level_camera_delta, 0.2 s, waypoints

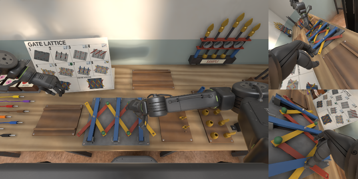R -5 549 234, 0 100 0, -81 0 59, 57, tips 7 -10 102, 12 83 105, 6 36 62, -8 34 56, -18 33 50. L -363 446 289, -1 100 0, -100 -1 0, 20, tips 13 -23 104, 20 -56 105, 6 -56 105, -8 -34 56, -18 -33 50. Base. Head 0 55. Camera 598, 0 82 57, 100 0 0

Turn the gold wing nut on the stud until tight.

R494500501500502500485t512525504i500499500m500500500r500500500l501500500 L499501500500500500500i500500500m500500500l500500500 B500500500
